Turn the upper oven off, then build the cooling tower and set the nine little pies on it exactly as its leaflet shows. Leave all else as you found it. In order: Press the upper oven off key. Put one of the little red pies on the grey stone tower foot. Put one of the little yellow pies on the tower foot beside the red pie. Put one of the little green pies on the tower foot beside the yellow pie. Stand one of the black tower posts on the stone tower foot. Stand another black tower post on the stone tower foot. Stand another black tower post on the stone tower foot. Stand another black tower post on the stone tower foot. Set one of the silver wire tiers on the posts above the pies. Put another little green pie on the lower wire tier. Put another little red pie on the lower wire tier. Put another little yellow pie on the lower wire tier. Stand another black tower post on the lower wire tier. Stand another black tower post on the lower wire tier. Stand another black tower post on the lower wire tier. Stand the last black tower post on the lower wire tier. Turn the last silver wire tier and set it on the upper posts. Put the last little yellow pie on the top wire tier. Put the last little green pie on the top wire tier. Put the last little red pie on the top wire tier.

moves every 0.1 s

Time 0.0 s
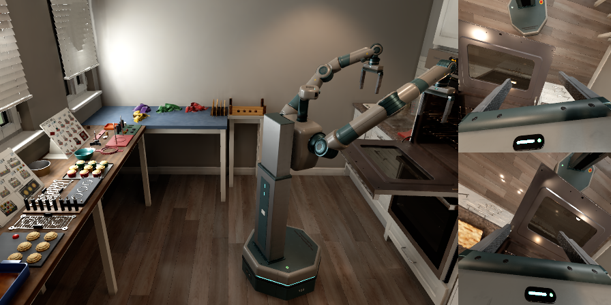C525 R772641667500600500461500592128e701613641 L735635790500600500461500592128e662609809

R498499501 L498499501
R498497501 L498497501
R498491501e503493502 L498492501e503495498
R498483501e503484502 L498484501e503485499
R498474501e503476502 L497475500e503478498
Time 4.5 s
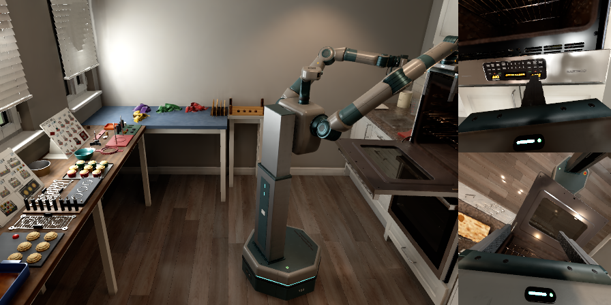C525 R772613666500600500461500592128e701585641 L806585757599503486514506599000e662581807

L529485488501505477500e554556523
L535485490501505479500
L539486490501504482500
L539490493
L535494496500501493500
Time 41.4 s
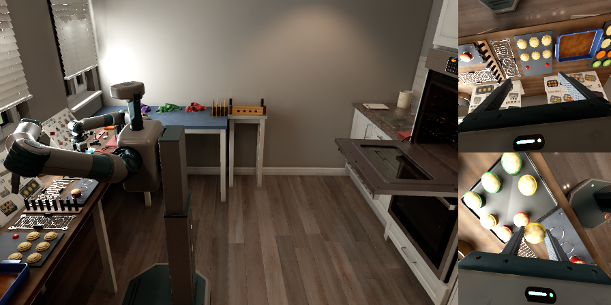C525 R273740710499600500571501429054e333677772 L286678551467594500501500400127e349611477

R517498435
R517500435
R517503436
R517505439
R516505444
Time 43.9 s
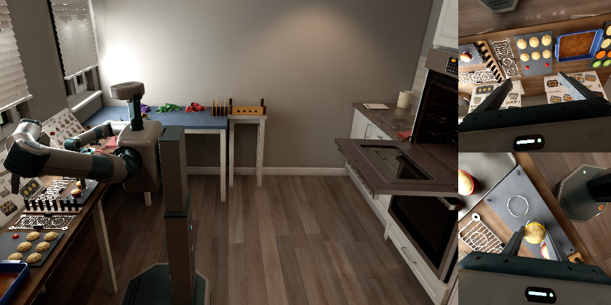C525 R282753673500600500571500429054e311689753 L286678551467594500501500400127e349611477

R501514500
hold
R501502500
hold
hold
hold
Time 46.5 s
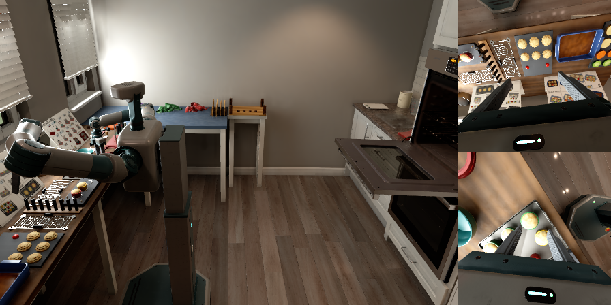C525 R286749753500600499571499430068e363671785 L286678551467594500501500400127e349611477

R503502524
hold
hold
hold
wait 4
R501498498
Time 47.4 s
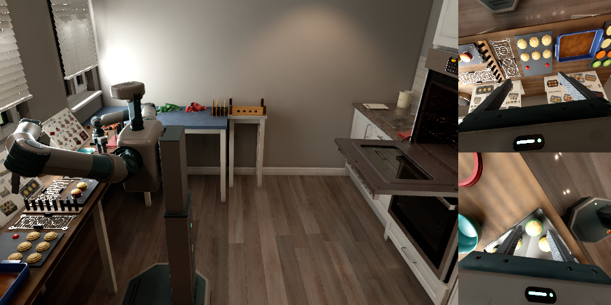C525 R286749757500600500571500429068e366670786 L286678551467594500501500400127e349611477

hold
hold
hold
R500506499
R500513500
R500522500
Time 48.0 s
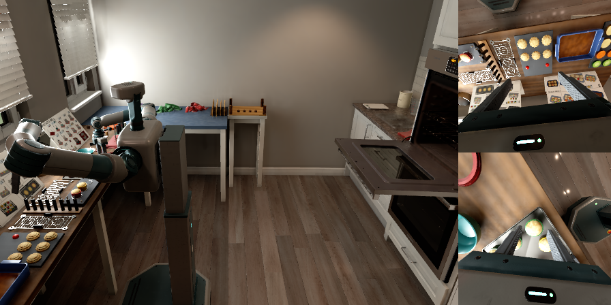C525 R286751757500600500571500429068e365671786 L286678551467594500501500400127e349611477

R500525500
R500524499
R501520499
R501512499
hold
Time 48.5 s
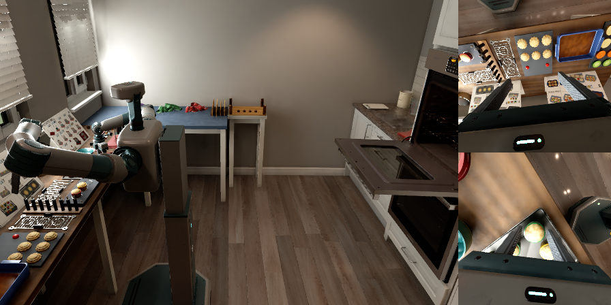C525 R286760757500600500571500429068e364673785 L286678551467594500501500400127e349611477

hold
R501499499500500501484
hold
hold
hold
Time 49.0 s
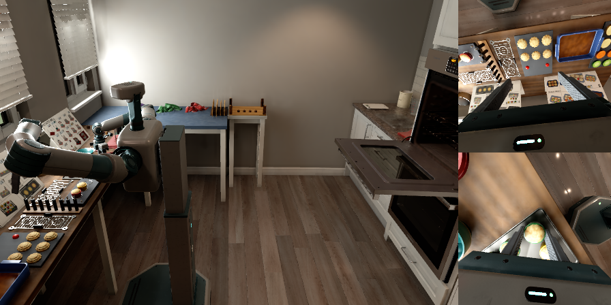C525 R286761757499600500571500429054e364673785 L286678551467594500501500400127e349611477

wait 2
R501489499
R500479498
R500465491
R499457481
R499457465
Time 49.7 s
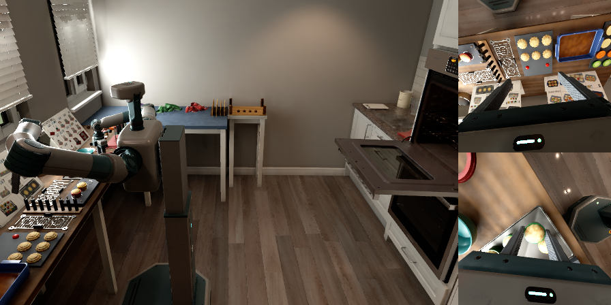C525 R286752755499600500571500429054e365671785 L286678551467594500501500400127e349611477

R497461451e477499495
R497471440500500499500e468502492
R497479434
R497487430
R497493429
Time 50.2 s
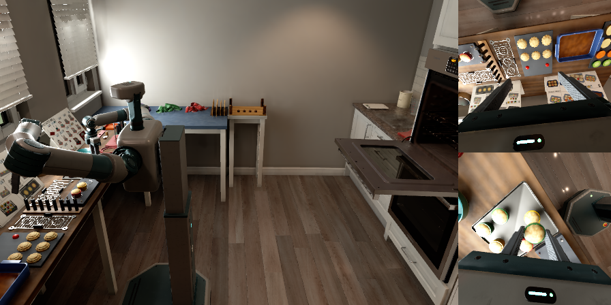C525 R284741731500600500571500429054e353672782 L286678551467594500501500400127e349610477

R497497428
R497501429
R497504430e447514472
R498505435
R498505447
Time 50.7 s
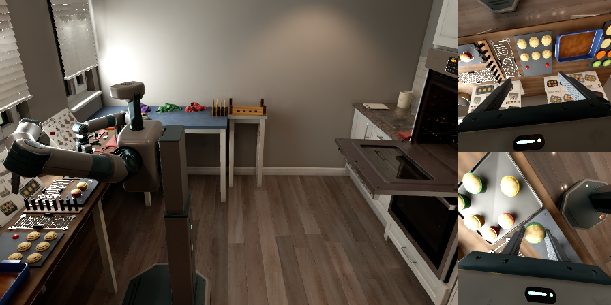C525 R283741703500600500571500429054e332678772 L286678551467594500501500400127e349611477

R499504460
R500502477
R501501489
hold
hold
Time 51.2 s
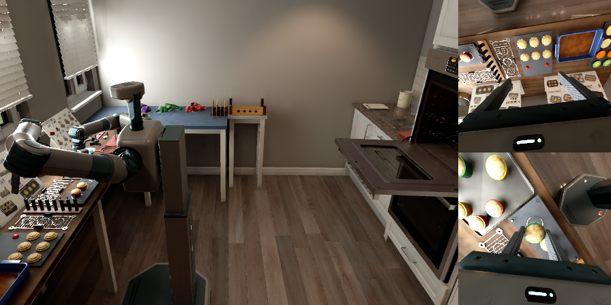C525 R282743692500600500571500429054e324681766 L286678551467594500501500400127e349611477

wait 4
R501499501
hold
hold
hold
R501508500
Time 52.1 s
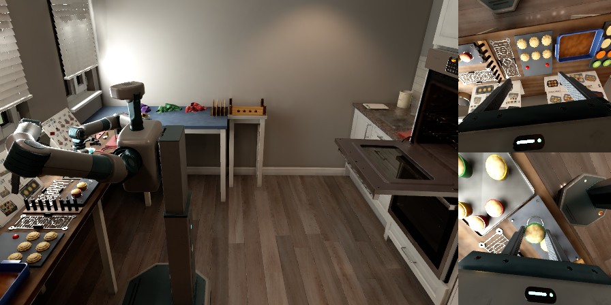C525 R282743693500600500571500429054e324681766 L286678551467594500501500400127e349611477

R501517499
R501525499
R501528499
R501525500
R502521500500500500510
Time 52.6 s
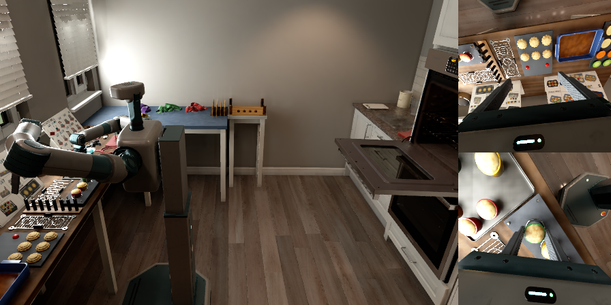C525 R282752692500600500571500429054e325685766 L286678551467594500501500400127e349611477

R501513500
hold
hold
hold
hold
R501490500500501501500
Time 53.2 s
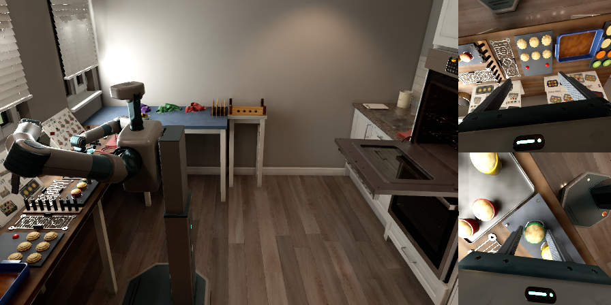C525 R282756692500600500571500429064e325687766 L286678551467594500501500400127e349611477

R501480498
R502467493500504500500
R504460485500507500500
R506458471500509500500e474485483
R508462458500510500472
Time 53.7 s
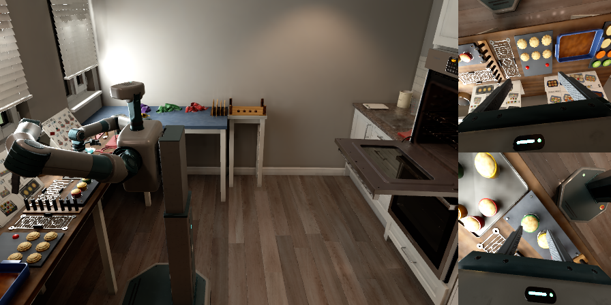C525 R283742687499600500565500424063e321683764 L286678551467594500501500400127e349611477

R510469448500511500500
R511476441500511500500
R512483437500511499500
R513489436500511499500
R513494435500511500500e456494444
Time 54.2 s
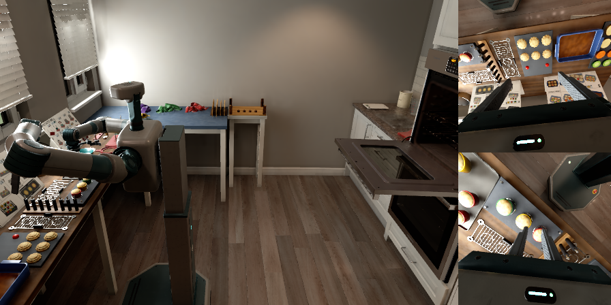C525 R288734662500600500552500414036e303681746 L286678551467594500501500400127e349611477

R512497435500511500500e459488444
R512499434500512500500e462490441
R513501435499512500500e467497438
R513503437499511500500
R511504442499510500500
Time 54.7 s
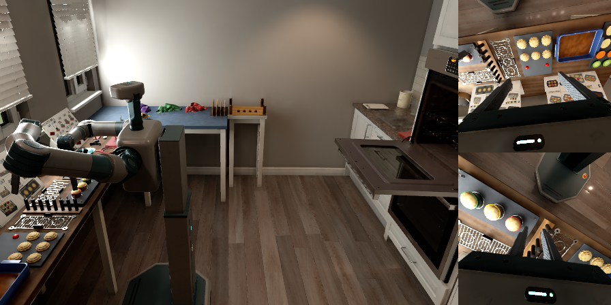C525 R293735635500600501537501407036e288679721 L286679551467594500501500400127e349610477

R509504453499508500500
R507504465499506500500
R505502480
hold
hold
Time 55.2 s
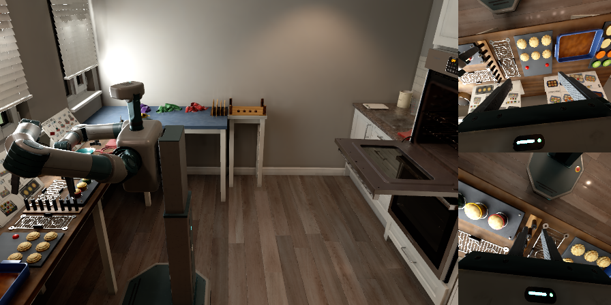C525 R295736623500600500531500405036e284680706 L286678551467594500501501400127e349610477

hold
hold
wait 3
R502500502
hold
hold
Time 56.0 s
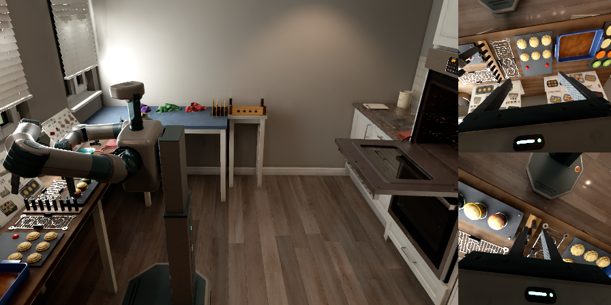C525 R295736623500600500531500405036e284681707 L286678551467594500501501400127e349610477

R501499501
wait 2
R501509502500501500500
R501520503
R501531503
R500535502
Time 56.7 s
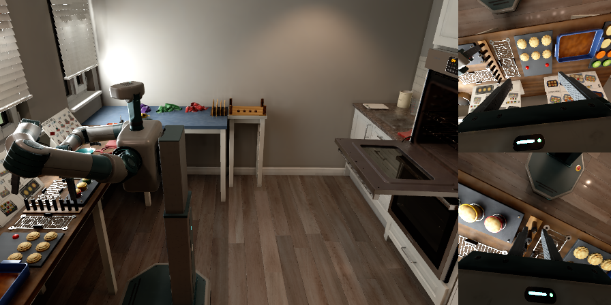C525 R295743624500600500530500405036e285684707 L286678551467594500501501400127e349610477

R501534502
R501528501
R501518501
R501509501
hold
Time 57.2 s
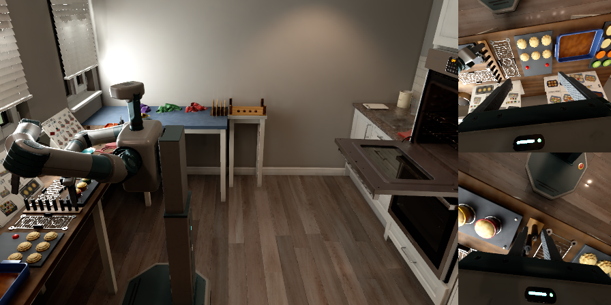C525 R295752624500600500530500405036e286691708 L286678551467594500501501400127e349610477

R501500501500500500464
hold
hold
hold
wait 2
R501490501
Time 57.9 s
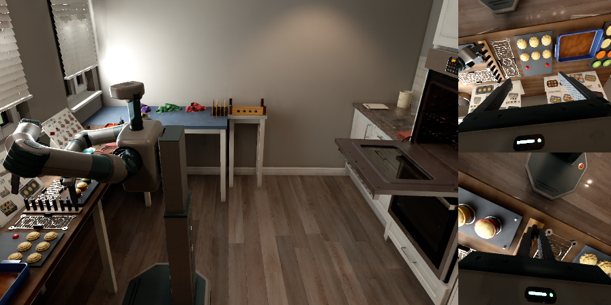C525 R295752624500600500530500405017e286691708 L286678551467594500501501400127e349610477

R501481501
R501474504
R502473510
R502476525
R502479541
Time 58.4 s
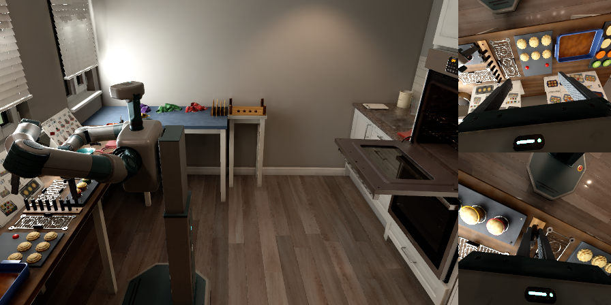C525 R295743628500600500530500405017e286686711 L286679551467594500501501400127e349610477

R502484555
R503488564
R503492569
R503494571
R503497571
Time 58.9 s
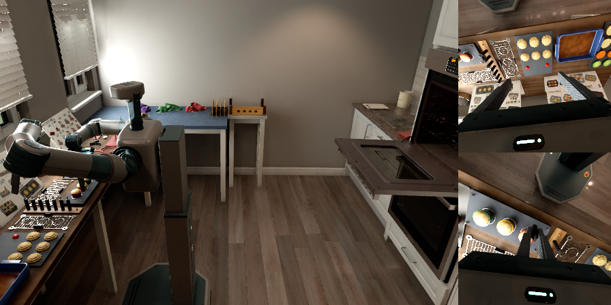C525 R295739655500600500530500405017e297682736 L286678551467594500501501400127e349611477

R503498571e549489566
R504500571
R504501571
R503503570
R503505570
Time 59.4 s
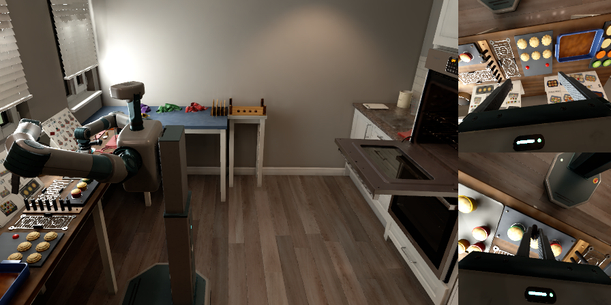C525 R295739684500600500530499405017e319678763 L286678551467594500501501400127e349611477

R503507568
R503508563
R502509550
R502509536
R501506520
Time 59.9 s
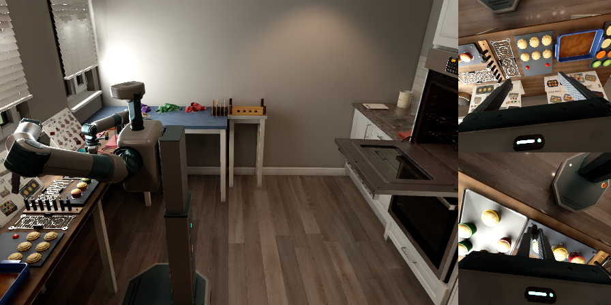C525 R296743706500600500530500405017e341675777 L286678551467594500501500400127e349611477

R501503509
hold
hold
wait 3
R501499498
hold
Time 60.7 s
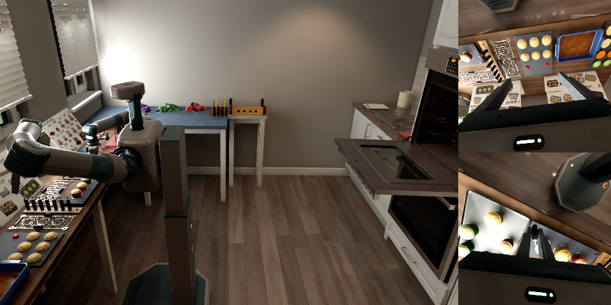C525 R296744707500600500530500405017e343675778 L286678551467594500501500400127e349611477

hold
hold
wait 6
R500500500
R499501500
R499503500
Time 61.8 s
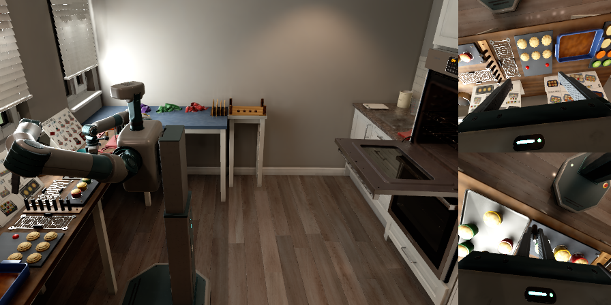C525 R296744707500600500530500405017e342675778 L286678551467594500501500400127e349611477

R500504500
R501506500
R501506500
R501507500
R501507500
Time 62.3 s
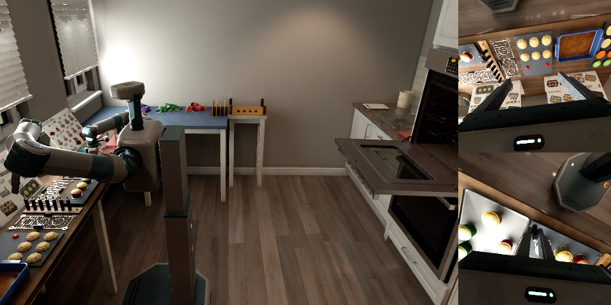C525 R295747707500600500530500405017e342676778 L286678551467594500501500400127e349611477

R501507500
R501506500
R501505499
R501503499
hold
